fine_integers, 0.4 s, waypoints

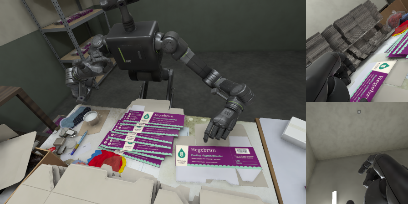R 531 71 394, 51 45 74, -48 86 -18, 40, tips 15 9 115, 15 84 116, 7 43 74, -10 40 66, -21 39 60. L 527 449 53, 49 -30 -82, -70 42 -57, 39, tips 15 -10 115, 15 -84 117, 6 -44 75, -10 -40 66, -22 -39 60. Camera 880 389 580, -68 -28 -67, -26 96 -14
53128,7144,39390,-3576,6579,4248,3953,1508,946,11547,1473,8450,11633,654,4348,7411,-960,3998,6601,-2144,3908,5951,52683,44875,5324,-13524,23875,-7557,3930,1539,-967,11544,1518,-8430,11664,631,-4362,7464,-971,-4002,6568,-2165,-3920,5963

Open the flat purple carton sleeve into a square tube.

56578,12375,36652,-1594,11303,7482,4007,1458,893,11576,1467,8467,11634,655,4350,7422,-961,3998,6610,-2127,3910,5959,52705,44840,5111,-13543,23866,-7524,3960,1550,-944,11540,1448,-8409,11660,633,-4364,7475,-973,-4005,6551,-2148,-3923,5959
